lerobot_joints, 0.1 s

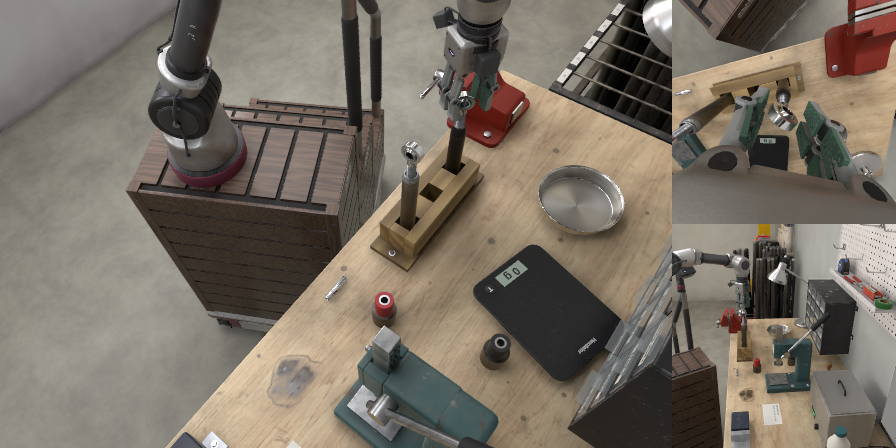R joints -93 19 82 0 78 62, 302 479 254, 0 0 -100, -52 85 0, 48. Camera 1003 432 950, -51 -15 -84, -18 98 -7
{"j1.pos": -92.9, "j2.pos": 19.3, "j3.pos": 82.2, "j4.pos": 0.1, "j5.pos": 78.3, "j6.pos": 61.5, "grip.pos": 43}

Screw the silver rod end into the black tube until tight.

{"j1.pos": -92.9, "j2.pos": 19.4, "j3.pos": 82.1, "j4.pos": 0.2, "j5.pos": 78.5, "j6.pos": 35.2, "grip.pos": 42}
